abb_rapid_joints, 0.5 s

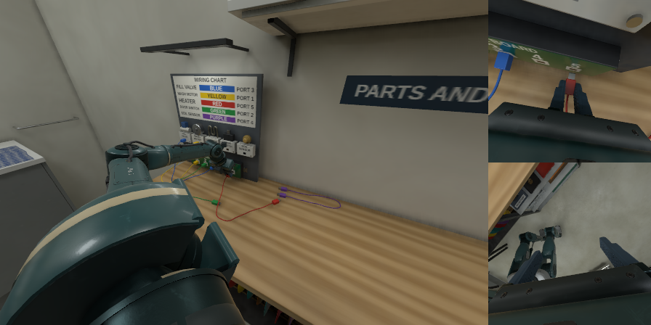R joints 26 117 0 123 -54 99 -151, 271 -375 303, 0 0 -100, 0 -100 0, 110. L joints 111 98 -123 78 83 -48 13, 387 705 53, 44 25 -87, 49 -87 0, 17. Torso joints 406. Base. Head 57 29. Camera 79 77 501, 47 74 -48, 84 -54 0
T_ROB_R: MoveAbsJ [26.4,116.8,-0.2,123.1,-54.1,98.6,-150.6], vmax, fine, tool0;
T_ROB_R: g_MoveTo 110.0;
T_ROB_L: MoveAbsJ [110.5,98.4,-122.8,78.3,82.6,-47.7,13.5], vmax, fine, tool0;
T_ROB_L: g_MoveTo 16.6;
Set_torso [405.5];
Set_base [0.0,0.0,0.0];
Set_head [57.3,28.7];

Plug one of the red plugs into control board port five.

T_ROB_R: MoveAbsJ [25.1,117.2,0.8,123.0,-53.9,98.3,-150.4], vmax, fine, tool0;
T_ROB_L: MoveAbsJ [108.7,91.5,-125.5,69.9,90.2,-44.6,9.9], vmax, fine, tool0;
T_ROB_L: g_MoveTo 0.0;
Set_base [-0.3,-0.2,0.0];
